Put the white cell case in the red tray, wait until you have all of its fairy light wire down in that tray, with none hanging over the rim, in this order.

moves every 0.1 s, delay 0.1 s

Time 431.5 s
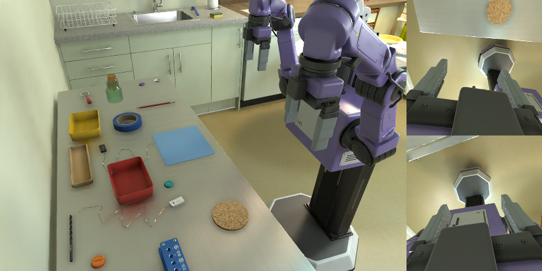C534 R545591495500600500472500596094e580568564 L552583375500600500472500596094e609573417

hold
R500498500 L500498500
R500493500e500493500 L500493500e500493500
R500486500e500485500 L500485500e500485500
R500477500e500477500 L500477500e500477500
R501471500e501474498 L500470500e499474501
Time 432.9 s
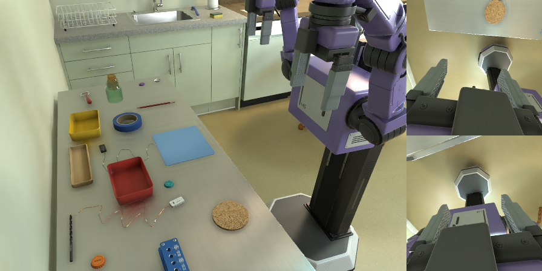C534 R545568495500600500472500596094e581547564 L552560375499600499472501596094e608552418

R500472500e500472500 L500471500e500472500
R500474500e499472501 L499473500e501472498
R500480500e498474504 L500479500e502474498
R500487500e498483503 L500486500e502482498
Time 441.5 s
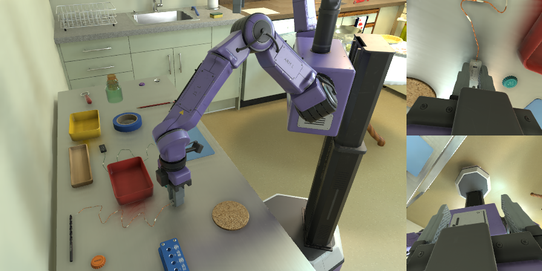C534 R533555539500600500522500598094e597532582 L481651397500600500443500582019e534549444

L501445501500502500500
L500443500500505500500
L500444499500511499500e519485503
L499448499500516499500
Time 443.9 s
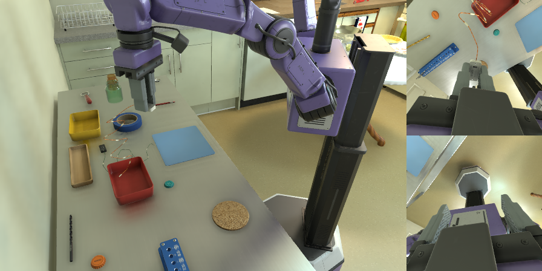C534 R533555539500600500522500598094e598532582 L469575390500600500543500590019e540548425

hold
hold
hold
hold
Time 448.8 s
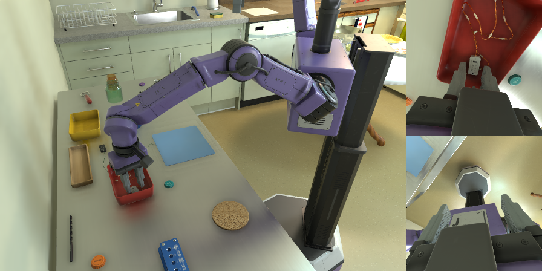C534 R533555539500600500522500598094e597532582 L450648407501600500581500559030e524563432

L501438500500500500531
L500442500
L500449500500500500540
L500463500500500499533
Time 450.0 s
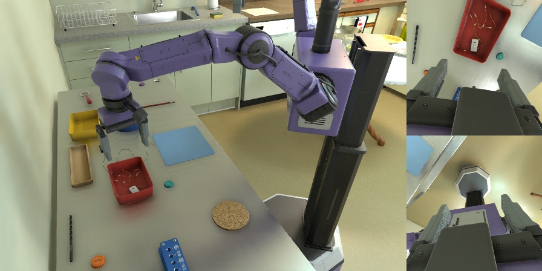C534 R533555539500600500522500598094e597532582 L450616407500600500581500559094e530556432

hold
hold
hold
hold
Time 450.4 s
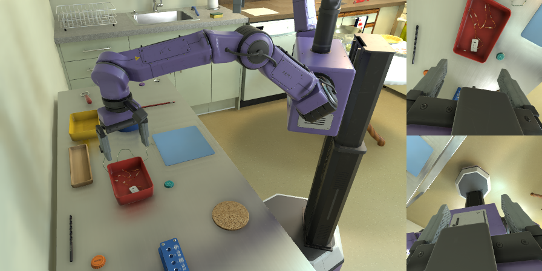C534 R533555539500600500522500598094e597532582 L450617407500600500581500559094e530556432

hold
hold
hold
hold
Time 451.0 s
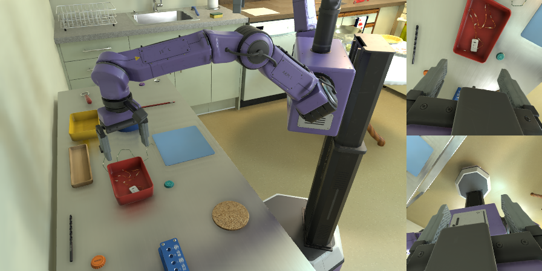C534 R533555539500600500522500598094e597532582 L450617407500600500581500559094e530556432

done
